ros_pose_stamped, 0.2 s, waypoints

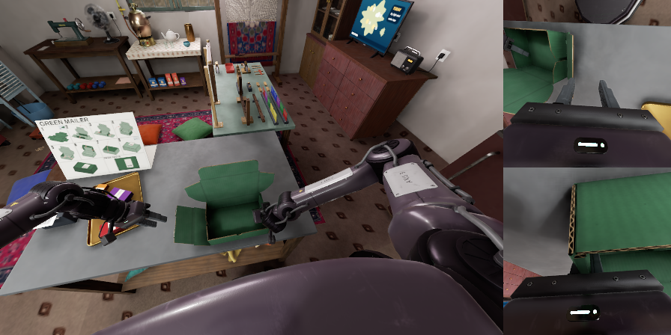R 419 -144 807, 55 -3 -83, 6 100 0, 9. L 430 262 912, -3 -50 -86, 6 86 -50, 44. Base. Head -15 52. Camera 120 -6 1521, 60 -17 -78, -26 -97 1
right_pose: {position: {x: 0.4185, y: -0.1442, z: 0.8069}, orientation: {x: 0.030, y: 0.957, z: -0.009, w: 0.289}}
right_gripper: {position: 0.0093}
left_pose: {position: {x: 0.4299, y: 0.2615, z: 0.9117}, orientation: {x: -0.033, y: -0.965, z: 0.261, w: 0.006}}
left_gripper: {position: 0.0445}
base: {forward: 0.0000, left: 0.0000, turn_left: 0.000}
head: {pan: -0.263, tilt: 0.901}

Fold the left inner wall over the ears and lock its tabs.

right_pose: {position: {x: 0.4198, y: -0.1437, z: 0.8042}, orientation: {x: 0.032, y: 0.954, z: -0.010, w: 0.298}}
right_gripper: {position: 0.0076}
left_pose: {position: {x: 0.4251, y: 0.2521, z: 0.8803}, orientation: {x: -0.027, y: -0.952, z: 0.304, w: 0.010}}
